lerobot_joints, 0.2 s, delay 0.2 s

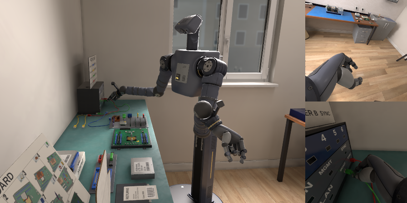R joints -14 37 44 75 -5 -43 105, 321 -826 58, 61 -37 -70, -44 -89 8, 0, tips 15 44 125, 16 59 127, 7 43 74, -10 40 66, -21 39 60. L joints 19 10 43 108 -49 -99 114, 338 647 170, 37 62 -70, 92 -34 19, 17, tips 15 -24 124, 15 -69 125, 6 -43 74, -9 -40 65, -22 -39 59. Torso joints 789. Base. Camera 979 1168 577, -47 -84 -25, -87 49 1
{"right_j1.pos": -13.7, "right_j2.pos": 36.8, "right_j3.pos": 43.7, "right_j4.pos": 74.6, "right_j5.pos": -4.8, "right_j6.pos": -43.4, "right_j7.pos": 104.5, "right_grip.pos": 0, "right_thumb_x.pos": 14.7, "right_thumb_y.pos": 44.1, "right_thumb_z.pos": 125.2, "right_index_x.pos": 15.8, "right_index_y.pos": 59.1, "right_index_z.pos": 127.4, "right_middle_x.pos": 6.6, "right_middle_y.pos": 43.4, "right_middle_z.pos": 73.9, "right_ring_x.pos": -9.6, "right_ring_y.pos": 40.0, "right_ring_z.pos": 65.7, "right_little_x.pos": -21.0, "right_little_y.pos": 39.4, "right_little_z.pos": 59.6, "left_j1.pos": 18.9, "left_j2.pos": 9.7, "left_j3.pos": 42.5, "left_j4.pos": 108.3, "left_j5.pos": -49.4, "left_j6.pos": -98.7, "left_j7.pos": 113.8, "left_grip.pos": 18, "left_thumb_x.pos": 15.2, "left_thumb_y.pos": -24.4, "left_thumb_z.pos": 124.3, "left_index_x.pos": 15.2, "left_index_y.pos": -69.5, "left_index_z.pos": 125.3, "left_middle_x.pos": 6.1, "left_middle_y.pos": -43.0, "left_middle_z.pos": 73.8, "left_ring_x.pos": -9.4, "left_ring_y.pos": -39.6, "left_ring_z.pos": 65.5, "left_little_x.pos": -21.5, "left_little_y.pos": -38.7, "left_little_z.pos": 59.3, "t1.pos": 788.6, "forward.pos": 0.0, "left.pos": 0.0, "turn_left.pos": 0.0}

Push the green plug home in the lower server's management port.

{"right_j1.pos": -11.8, "right_j2.pos": 37.5, "right_j3.pos": 42.2, "right_j4.pos": 73.3, "right_j5.pos": -5.1, "right_j6.pos": -43.9, "right_j7.pos": 104.1, "right_grip.pos": 0, "right_thumb_x.pos": 18.9, "right_thumb_y.pos": 77.7, "right_thumb_z.pos": 107.8, "right_index_x.pos": 23.9, "right_index_y.pos": 16.6, "right_index_z.pos": 105.4, "right_middle_x.pos": 6.5, "right_middle_y.pos": 43.6, "right_middle_z.pos": 70.8, "right_ring_x.pos": -9.6, "right_ring_y.pos": 40.5, "right_ring_z.pos": 63.2, "right_little_x.pos": -21.0, "right_little_y.pos": 39.4, "right_little_z.pos": 57.6, "left_j1.pos": 19.1, "left_j2.pos": 9.7, "left_j3.pos": 42.3, "left_j4.pos": 107.9, "left_j5.pos": -49.6, "left_j6.pos": -98.7, "left_j7.pos": 114.0, "left_grip.pos": 17, "left_thumb_x.pos": 15.2, "left_thumb_y.pos": -24.5, "left_thumb_z.pos": 124.3, "left_index_x.pos": 14.9, "left_index_y.pos": -69.8, "left_index_z.pos": 125.6, "left_middle_x.pos": 6.0, "left_middle_y.pos": -43.2, "left_middle_z.pos": 74.1, "left_ring_x.pos": -9.5, "left_ring_y.pos": -39.7, "left_ring_z.pos": 64.7, "left_little_x.pos": -21.4, "left_little_y.pos": -38.7, "left_little_z.pos": 59.4, "t1.pos": 788.6, "forward.pos": 0.0, "left.pos": 0.0, "turn_left.pos": 0.0}
